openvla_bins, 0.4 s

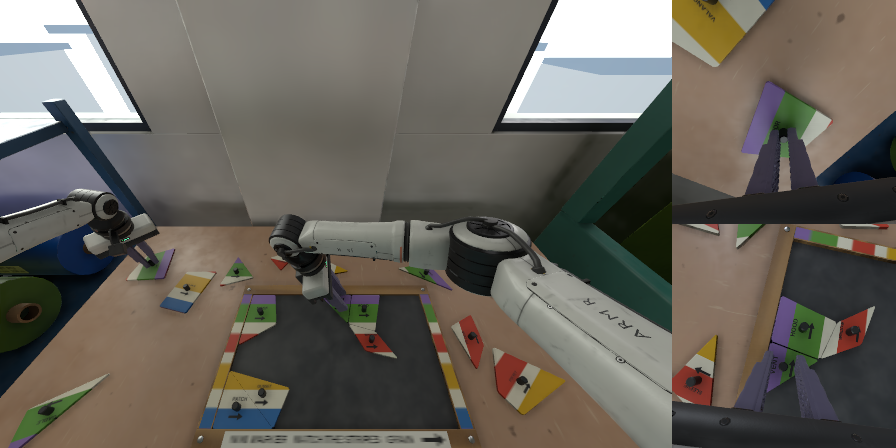R 13 193 575, 38 67 64, 7 67 -74, 31. L -564 112 679, -19 59 78, -71 47 -53, 12. Base. Head 0 42. Camera 564, 0 -74 -67

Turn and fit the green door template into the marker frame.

140 102 111 128 125 131 63 151 108 100 128 116 117 0 128 128 128 128 128
